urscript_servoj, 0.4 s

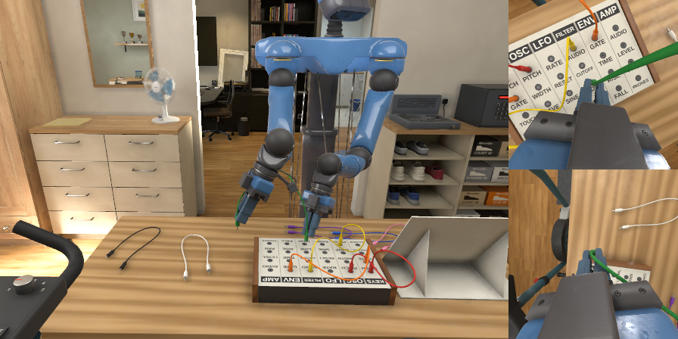R joints 4 53 60 -26 -99 65, 737 -360 1041, 18 -44 -88, -97 -25 -7, 10. L joints -34 34 75 1 -79 -3, 623 -156 926, 40 -30 -87, -60 -80 0, 10. Torso joints 667. Base. Camera 1521 -324 1469, -94 0 -35, -1 100 1
servoj([0.0742, 0.9295, 1.0557, -0.4487, -1.7335, 1.1271]) # right
rq_move(227) # right
servoj([-0.5932, 0.5975, 1.3054, 0.0244, -1.3836, -0.0526]) # left
rq_move(227) # left
set_torso([0.667])
set_base([0.000, 0.000, 0.0000])

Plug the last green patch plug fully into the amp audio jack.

servoj([0.0689, 0.9988, 0.9106, -0.4936, -1.6991, 1.1194]) # right
rq_move(254) # right
servoj([-0.5931, 0.5798, 1.2784, 0.0226, -1.3385, -0.0569]) # left
rq_move(255) # left
set_base([0.000, 0.000, 0.0001])
